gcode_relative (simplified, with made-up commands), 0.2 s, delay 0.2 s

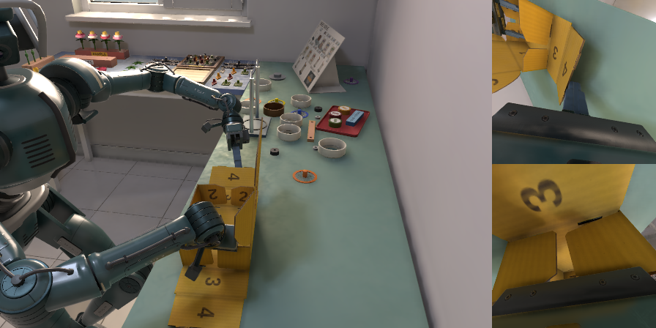R 522 -57 780, -6 58 -82, -100 -6 3, 70. L 504 274 795, 27 -69 -67, -16 66 -74, 0. Base. Camera 721 -722 1415, -16 84 -51, 98 19 0

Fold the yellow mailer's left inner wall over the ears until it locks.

T2 G91 G1 X0.9 Y-7.1 Z17.1 A2.9 B-4.9 C-0.1 S0.4
